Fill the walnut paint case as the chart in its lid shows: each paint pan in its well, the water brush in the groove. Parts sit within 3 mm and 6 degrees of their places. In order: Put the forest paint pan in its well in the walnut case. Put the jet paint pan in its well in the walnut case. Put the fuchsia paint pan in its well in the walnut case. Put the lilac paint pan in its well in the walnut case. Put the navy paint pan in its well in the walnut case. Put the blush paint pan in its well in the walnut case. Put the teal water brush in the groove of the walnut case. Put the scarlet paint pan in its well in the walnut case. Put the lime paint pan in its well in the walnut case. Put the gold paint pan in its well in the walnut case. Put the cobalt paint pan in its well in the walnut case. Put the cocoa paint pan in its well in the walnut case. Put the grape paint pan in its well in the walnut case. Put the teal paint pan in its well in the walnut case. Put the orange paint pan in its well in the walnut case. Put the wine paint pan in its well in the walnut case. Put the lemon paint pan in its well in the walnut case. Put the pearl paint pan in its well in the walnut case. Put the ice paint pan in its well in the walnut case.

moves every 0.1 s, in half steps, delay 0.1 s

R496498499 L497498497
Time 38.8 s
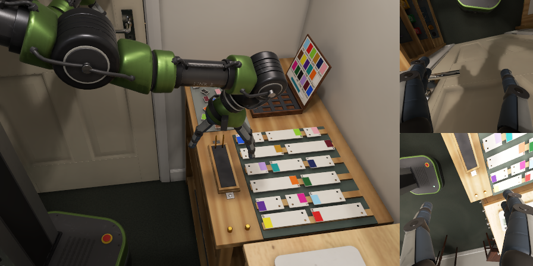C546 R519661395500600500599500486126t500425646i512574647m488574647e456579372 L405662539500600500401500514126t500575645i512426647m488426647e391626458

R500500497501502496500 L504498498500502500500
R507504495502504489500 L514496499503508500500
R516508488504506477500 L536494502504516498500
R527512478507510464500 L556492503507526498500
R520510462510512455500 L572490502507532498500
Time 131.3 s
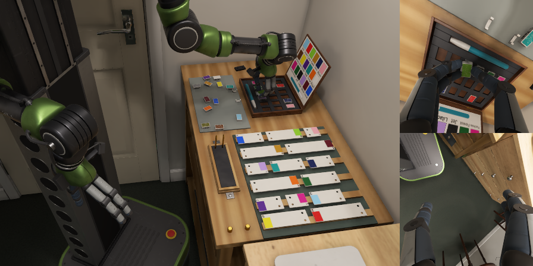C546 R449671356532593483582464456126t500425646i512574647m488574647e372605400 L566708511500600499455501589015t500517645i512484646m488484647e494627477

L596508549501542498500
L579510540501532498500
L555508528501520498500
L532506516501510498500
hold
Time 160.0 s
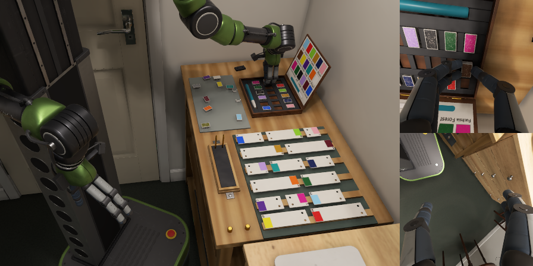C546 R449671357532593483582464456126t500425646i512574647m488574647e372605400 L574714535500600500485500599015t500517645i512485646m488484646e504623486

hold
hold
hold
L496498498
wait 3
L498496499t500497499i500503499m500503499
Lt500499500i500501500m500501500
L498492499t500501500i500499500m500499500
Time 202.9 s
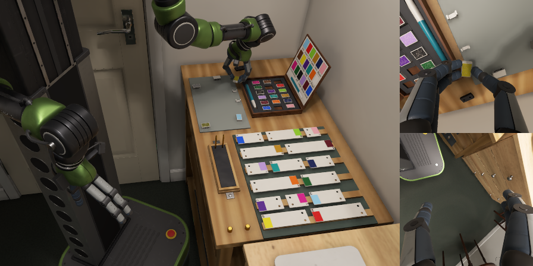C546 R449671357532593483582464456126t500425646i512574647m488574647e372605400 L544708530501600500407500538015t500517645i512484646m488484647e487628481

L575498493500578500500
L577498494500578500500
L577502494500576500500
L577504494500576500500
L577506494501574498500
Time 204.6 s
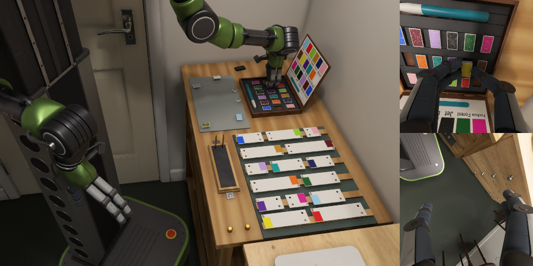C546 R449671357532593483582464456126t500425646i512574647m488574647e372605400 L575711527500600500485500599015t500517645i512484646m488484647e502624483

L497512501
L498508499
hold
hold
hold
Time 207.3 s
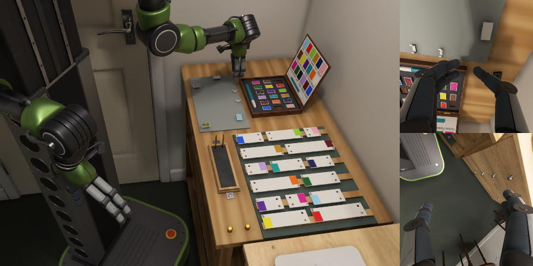C546 R449671357532593483582464456126t500425646i512574647m488574647e372605400 L539707538501600499480501598024t500521646i512480646m488480647e474631474

L410522522
L439522514
L465518507
L485510504
hold
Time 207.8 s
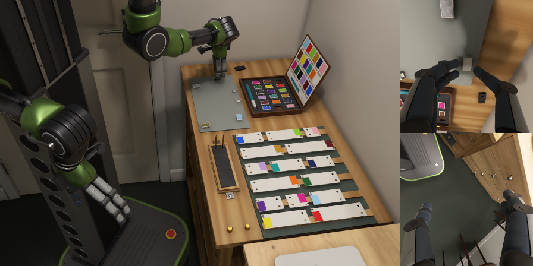C546 R449671357532593483582464456126t500425646i512574647m488574647e372605400 L524711542501600500479500598024t500521646i512480646m488480647e467631468

hold
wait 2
L501510498500498500500
L501520498
L500526500499498502500
L500522500
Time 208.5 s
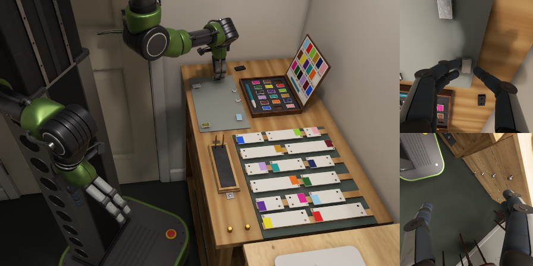C546 R449671357532593483582464456126t500425646i512574647m488574647e372605400 L523713542500600500478500598024t500521646i512480646m488480647e467631469

L500514500500498500500
hold
hold
hold
Lt500495500i500504500m500504500
Lt500494500m500505500
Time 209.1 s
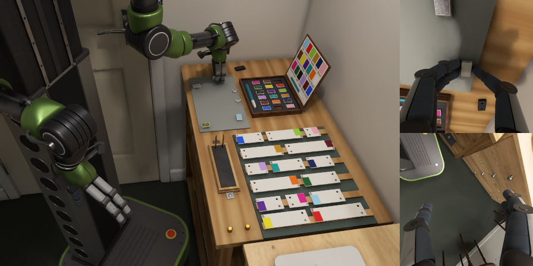C546 R449671357532593483582464456126t500425646i512574647m488574647e372605400 L524716542500600500477500597024t500521646i512480646m488480647e468631470

Lt500499499i500504500m500505500
Lt500496499i500501500m500501500
Lt500493497i500502499m500502499
hold
L499496497t500494498i500503499m500503499
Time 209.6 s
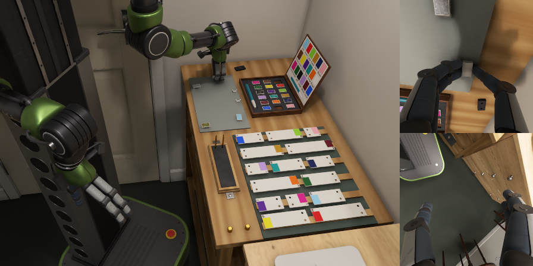C546 R449671357532593483582464456126t500425646i512574647m488574647e372605400 L523716542500600500477500597017t500518645i512484646m488484646e468631470

L499480497i500504499m500504499
L501464498
L507464495
L516472486t500496499
L534480472500502500500
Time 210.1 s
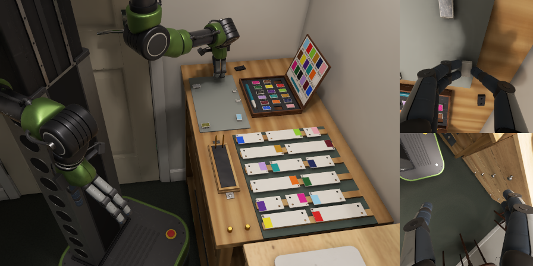C546 R449671357532593483582464456126t500425646i512574647m488574647e372605400 L524712542500600500477500597015t500516645i512484646m488484646e467631469

L553484457
L573486443500504500500
L586490431
L591492425498504499500
L592494423498504499500
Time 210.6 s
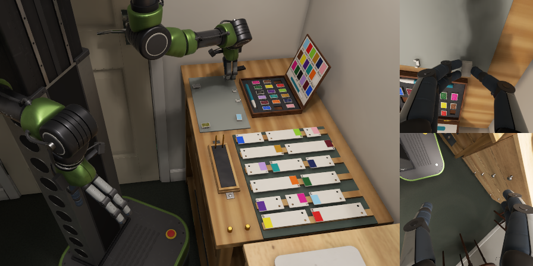C546 R449671357532593483582464456126t500425646i512574647m488574647e372605400 L536708532500600500479500598015t500517645i512484646m488484646e469631471

L592496423498504499500
L592498423500504500500
L594500424500504500500
L594502424498504499500
L594504424498504499500
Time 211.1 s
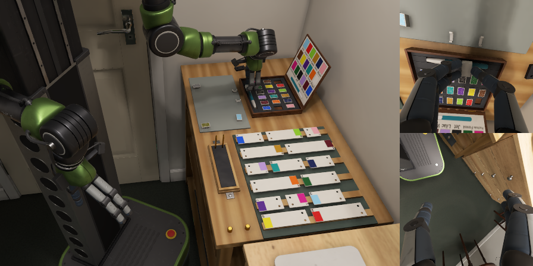C546 R449671357532593483582464456126t500425646i512574647m488574647e372605400 L556708516500600501482499598015t500517645i512484646m488484646e480630474

L591506425498504499500
L584508430
L573508440498504499500
L554508455
L536508469
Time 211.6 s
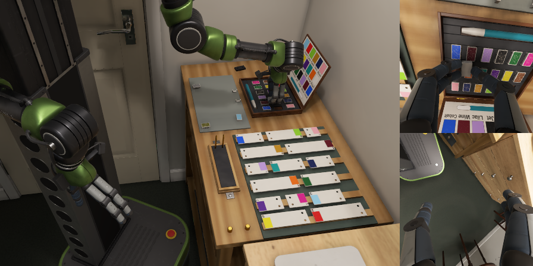C546 R449671356532593483582464456126t500425646i512574647m488574647e372605400 L574709502500600500484500599015t500517645i512484646m488484646e496627474

hold
L505502494500500500500
hold
L498498499
hold
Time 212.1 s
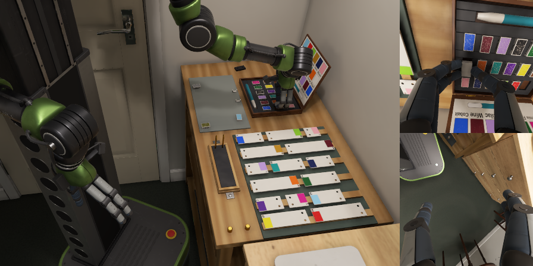C546 R449671356531593483582464456126t500425646i512574647m488574647e372605400 L580711497500600500485500599015t500517645i512484646m488484646e502625473

hold
L497506501
L497512501
L499514502
L499512502
L500508500
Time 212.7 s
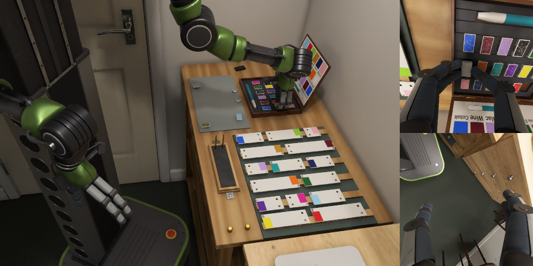C546 R449671356532593483582464456126t500425646i512574647m488574647e372605400 L580713497500600500485500599015t500517645i512484646m488484646e503625473

hold
L498500499
hold
hold
Lt500498500i500502499m500502499
L498496499t500499500i500501500m500501500
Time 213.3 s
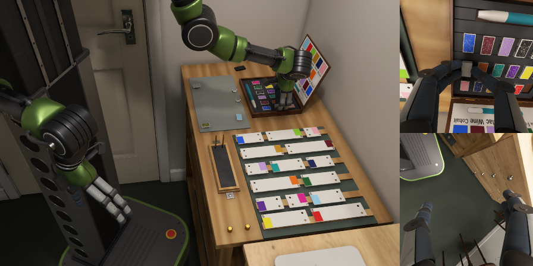C546 R449671356532593483582464456126t500425646i512574647m488574647e372605400 L580714497500600500485500599015t500517645i512484646m488484646e503624473

Lt500501500i500498500m500498500
Lt500503500i500497500m500497500
Li500497500
Lm500498500
Lm500498500
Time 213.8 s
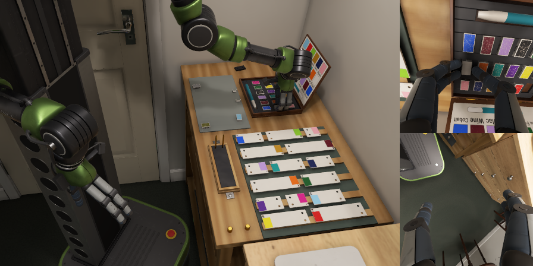C546 R449671356531593483583464456126t500425646i512574647m488574647e372605400 L580713497500600500485500599020t500519645i512482646m488482646e503624473

hold
L498498499i500498500
L498494499
L497486501t500502500m500498501
L494478499t500501499m500499500
L483472494500488500500t500501500m500499500
L466470487500470500500
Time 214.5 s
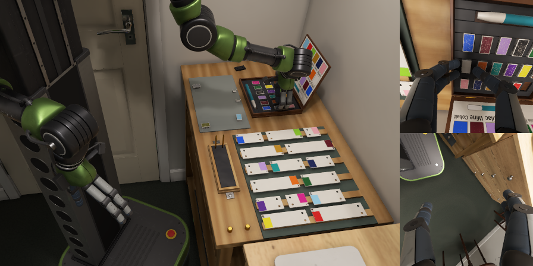C546 R449671356531593483583464456126t500425646i512574647m488574647e372605400 L580712497500600500485500599023t500520645i512480646m488480647e502625473

L449474481500450500500
L436480477500436500500
L429486473500428500500
L427490472500424500500
L427494472500424500500
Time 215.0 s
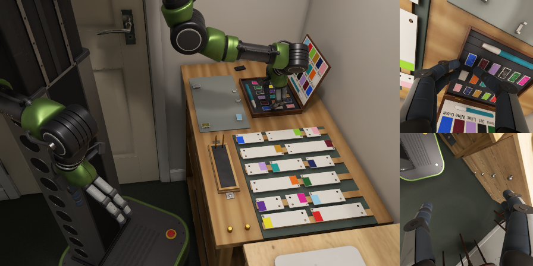C546 R449671356531593483583464456126t500425646i512574647m488574647e372605400 L569707493501600500451500587024t500521645i512480646m488480646e495627472

L426498474498424499500
L424502473496426494500
L421506474496428485500
L424512473496432482500
L428516475496436485500
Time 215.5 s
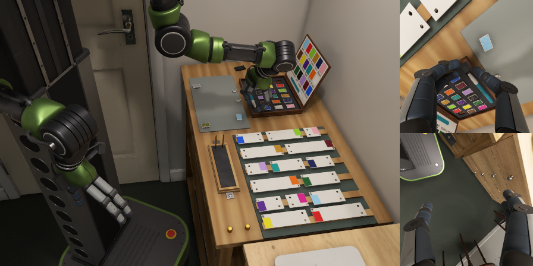C546 R450671356531593483583464456126t500425646i512574647m488574647e372605400 L554707487505600500412504548024t500521645i512480646m488480646e483630472

L441520479496446491500
L456522485496462498500
L473518491497478501500
hold
hold
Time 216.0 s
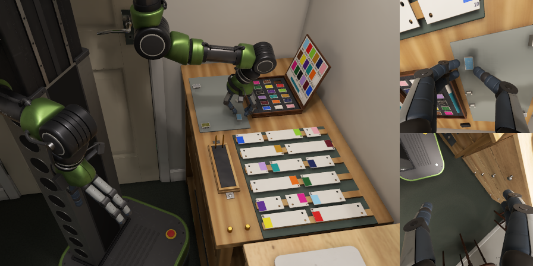C546 R449671356532593483582464456126t500425646i512574647m488574647e372605400 L542711483511599501402511514024t500521645i512480646m488480646e471631471

hold
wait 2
L501504498499500502500t500502500i500498500m500498500
L502510496500502504500
L502516496500502509500t500502500m500498500
L501520498500500509500
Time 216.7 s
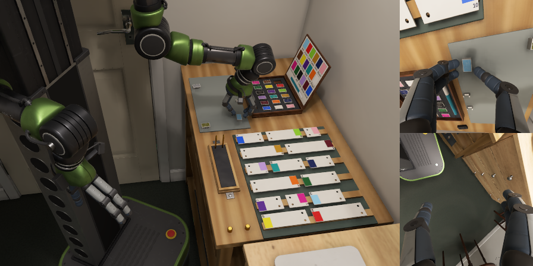C546 R449671356532593483582464456126t500425646i512574647m488574647e372605400 L541712483510599501401510512026t500522645i512479646m488479646e471631471

L500520500500498509500
L500516500498498508500
L500510500
L500504500
hold
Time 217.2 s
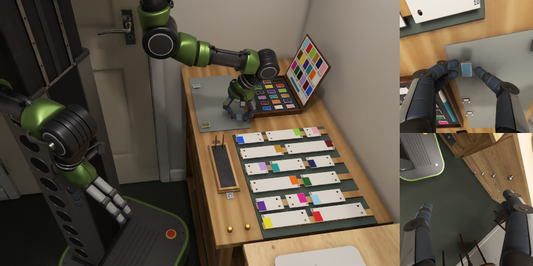C546 R449671356532593483582464456126t500425646i512574647m488574647e372605400 L542716483504600500401504512028t500523645i512478646m488478646e476630472

hold
Lt500497500i500503500m500504500
Lt500496500i500504500m500505500
Lt500496500
Lt500496500i500504500m500505500
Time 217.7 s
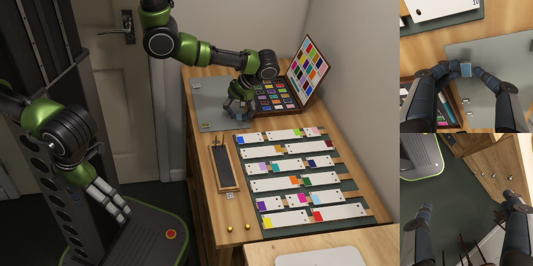C546 R449671356532593483582464456126t500425646i512574647m488574647e372605400 L542716483503600500401503512024t500522645i512480646m488480646e477630472

Lt500496500i500504500
Lt500499500i500499500m500501500
Lt500496498i500502499m500503499
Lt500495498i500503499
L500496500m500504499
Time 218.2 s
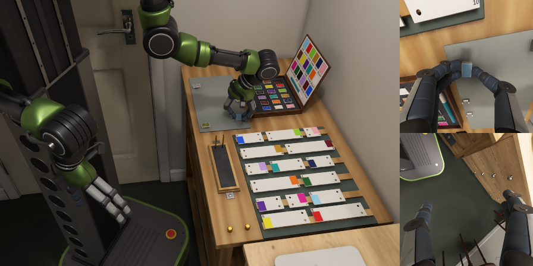C546 R449671356532593483582464456126t500425646i512574647m488574647e372605400 L542716483503600500401503512017t500518645i512483646m488485646e477630472

L498480499502502492500
L497464501501504485500
L501464507501506485500i500503499
L510470516503510490500
L526480533504522497500
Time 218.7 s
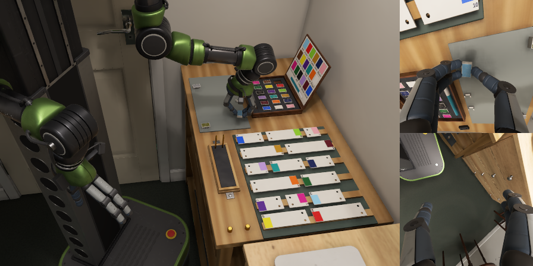C546 R449671356532593483582464456126t500425646i512574647m488574647e372605400 L542711483510599500402510515016t500517644i512483646m488485646e471631471

L544486551504534504500
L559488570505548507500
L567490581505556507500
L569492586506562505500
L570494589506564505500
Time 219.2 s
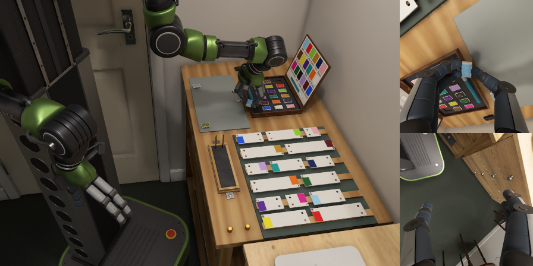C546 R449671356532593483582464456126t500425646i512574647m488574647e372605400 L553708496508600500410507544016t500517644i512484646m488485646e480630473

L568496588506564505500
L570496589504564504500
L570500587504564504500
L571500590504564506500
L573504591504564506500
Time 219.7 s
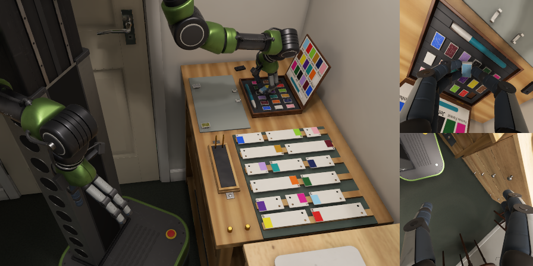C546 R449671356532593483582464456126t500425646i512574647m488574647e372605400 L568708515504600500440503580016t500517644i512484646m488485646e496627478

L571506590503564504500
L566508582501558503500
L557510574501548503500
L545510554502534501500
L529510537502520501500
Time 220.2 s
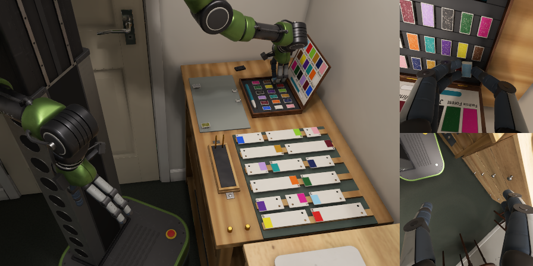C546 R450671357532593483582464456126t500425646i512574647m488574647e372605400 L582710533499600499479501598016t500517644i512484646m488485646e512619487

hold
L505500507
hold
hold
hold
L496504498501506498500
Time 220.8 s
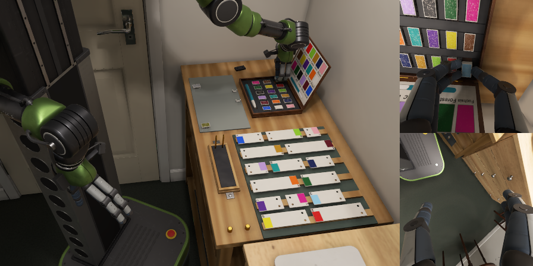C546 R449671357531593483582464456126t500425646i512574647m488574647e372605400 L585711537499600500485500599016t500517644i512484646m488485646e518615491

L496510498499510497500
L495514497
L496510498500506500500
L498506499
hold
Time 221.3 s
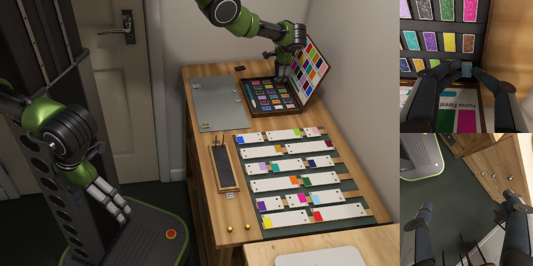C546 R450671357531593483583464456126t500425646i512574647m488574647e372605400 L585713537500600500489500599016t500517644i512484646m488485646e517615491

hold
hold
Lt500498500m500503499
Lt500499500i500501500m500501500
L498496499t500501500i500499500m500499500
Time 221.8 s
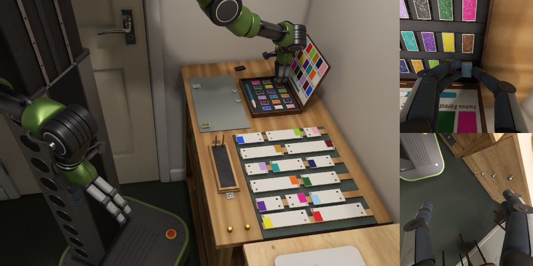C546 R450671357531593483583464456126t500425646i512574647m488574647e372605400 L585714537500600500490500600016t500518645i512484646m488485646e518615491

Lt500502500i500497500m500498500
Lm500498500
hold
hold
L496494498
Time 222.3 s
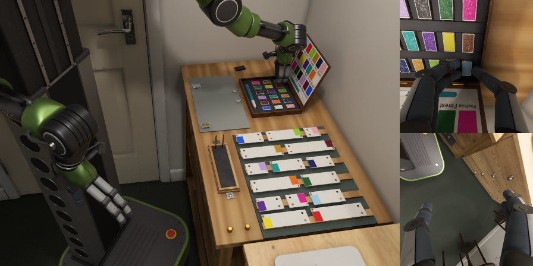C546 R450671357531593483583464456126t500425646i512574647m488574647e372605400 L585714537500600500490500600019t500519645i512481646m488483646e518615491

L496488498
L496478498m500498500
L498470495501500498500t500501500m500497500
L505460478507498499500
L510454458513498497500
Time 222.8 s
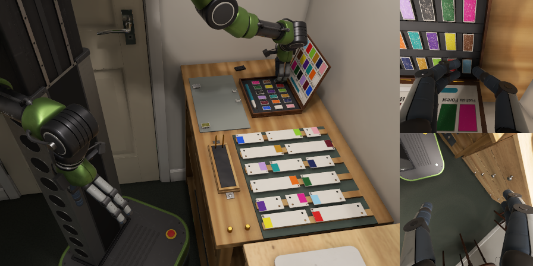C546 R450671357531593483583464456126t500425646i512574647m488574647e372605400 L585710537500600500490500600022t500520645i512481646m488481646e515617490

L512462450515498496500t500501500i500499500
L511478456513498497500i500499501
L507490472
L503496486504500500500
hold
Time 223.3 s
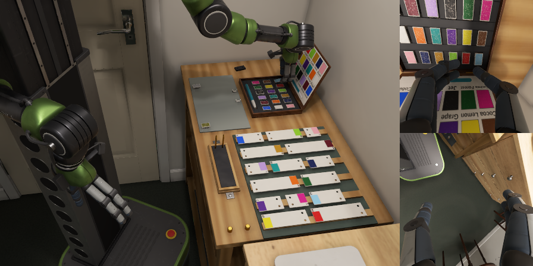C546 R449671356531593483583464456126t500425646i512574647m488574647e372605400 L588704529501600509489491599024t500521645i512480647m488480647e511620483

hold
hold
hold
L496498507498498499500
L497500519
L497502537494496499500
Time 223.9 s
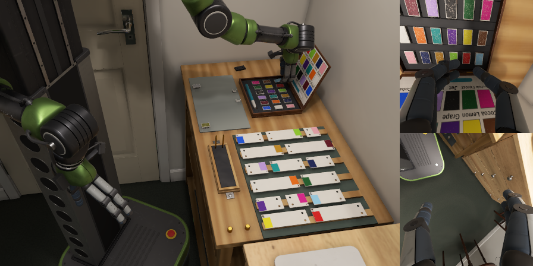C546 R449671357531593483583464456126t500425646i512574647m488574647e372605400 L588704528501600509489491599024t500521645i512480647m488480647e511620483

L495506554489496499500
L495512563487496498500
L495520563487496498500
L497522546
L497520528496498498500
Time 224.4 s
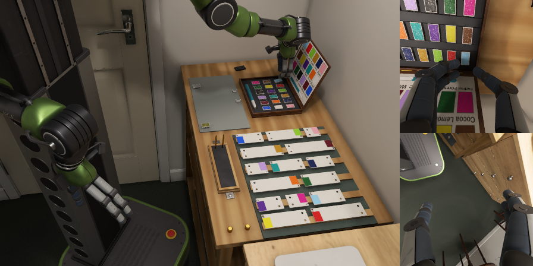C546 R450671357532593483583464456126t500425646i512574647m488574647e372605400 L587706538502600503486497599024t500521645i512480647m488480647e516616490

hold
hold
L496498498500500500500
L496498498
hold
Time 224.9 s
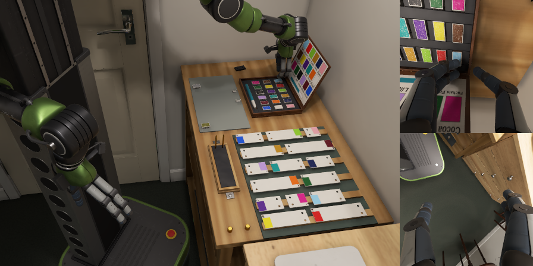C546 R450671357531593483583464456126t500425646i512574647m488574647e372605401 L587710543503600500485500599024t500521645i512480647m488480647e519613493

hold
hold
L500506500
L500512500
L500514500
